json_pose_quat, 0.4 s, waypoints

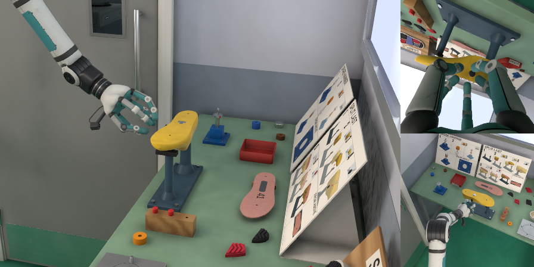R 766 204 1028, 86 -8 -51, 33 84 43, 35, tips 0 -25 146, 24 -8 147, 15 21 147, -15 21 147, -24 -8 147. Base. Camera 1212 -1002 1521, -22 90 -37, 97 25 3
{"arm": {"position": [0.766, 0.204, 1.028], "rotation": [0.486, 0.262, 0.828, 0.104], "gripper": 0.035, "thumb": [0.000, -0.025, 0.146], "index": [0.024, -0.008, 0.147], "middle": [0.015, 0.021, 0.147], "ring": [-0.015, 0.021, 0.147], "little": [-0.024, -0.008, 0.147]}, "base": [0.000, 0.000, 0.000]}

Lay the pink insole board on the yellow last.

{"arm": {"position": [0.759, 0.186, 1.043], "rotation": [0.381, 0.444, 0.808, 0.073], "thumb": [0.000, -0.026, 0.146]}}
